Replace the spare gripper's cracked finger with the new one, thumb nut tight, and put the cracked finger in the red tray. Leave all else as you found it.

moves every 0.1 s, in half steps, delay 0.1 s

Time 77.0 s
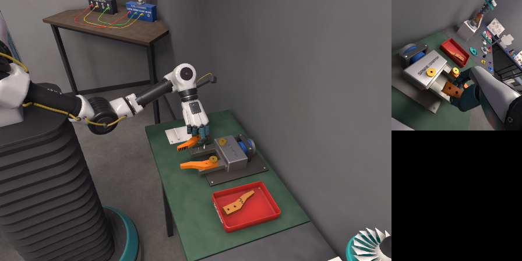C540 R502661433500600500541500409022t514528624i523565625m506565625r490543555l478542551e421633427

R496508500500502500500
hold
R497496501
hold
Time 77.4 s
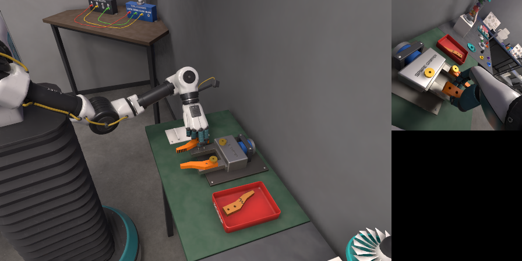C540 R502664432500600500533500406022t514528624i523565625m506565625r490543555l478542551e421632426

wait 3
R497502501
R500508500
R498512499498502499500
R498512499
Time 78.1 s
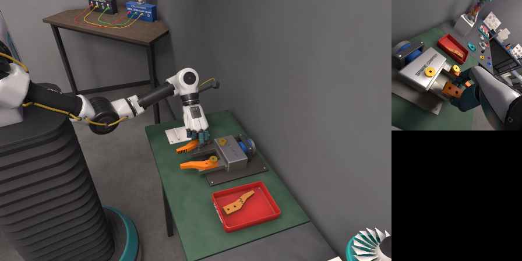C540 R503665432500600500533500406022t514528624i523565625m506565625r490543555l478542551e421633426

R497516501
R497516501
R497516501
R497514501
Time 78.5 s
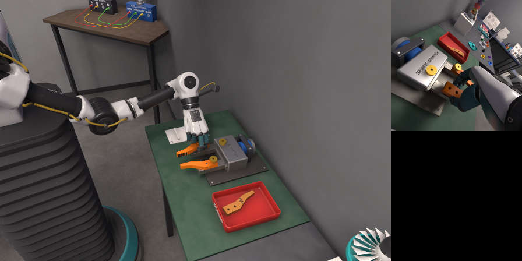C540 R503668432500600499532499405022t514528624i523565625m506565625r490543555l478542551e421633426

R497514501
R497512501
hold
hold
